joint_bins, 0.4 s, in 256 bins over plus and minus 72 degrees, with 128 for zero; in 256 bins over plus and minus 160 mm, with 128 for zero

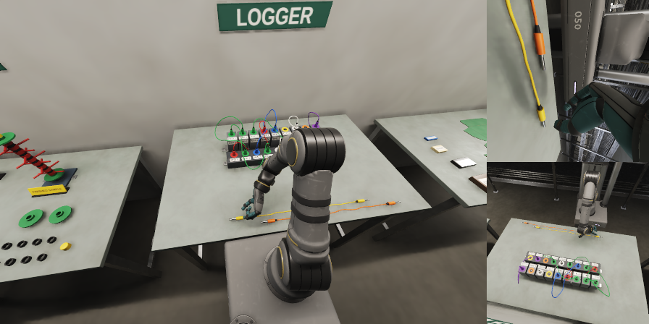R joints 9 28 5 125 30 77 140, 277 99 909, 0 71 -71, -100 0 0, 13, tips 13 21 104, 13 57 105, 6 36 62. Torso joints 577. Base. Camera 15 147 1544, 63 -10 -77, -16 -99 0

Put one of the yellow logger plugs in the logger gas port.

129 141 131 127 132 116 126 42 128 128 128 128 128 128 128 128 128 129 128 128 128
